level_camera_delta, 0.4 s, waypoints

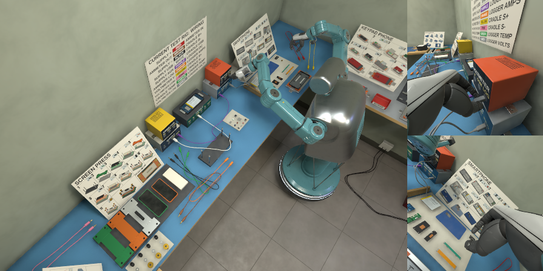R 591 1253 1457, -2 100 -3, -83 0 56, 11, tips 15 28 124, 15 65 125, 6 44 75. L 178 1331 1296, -50 76 41, 64 0 77, 1, tips 14 -38 123, 16 -62 126, 7 -45 62. Base. Camera 1474, -1 85 53, 100 1 0

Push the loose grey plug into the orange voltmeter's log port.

R494506494500500500501t500499500i499500500m500500500 L531477477500500500511t501510500i499495499m500501504 B500500500
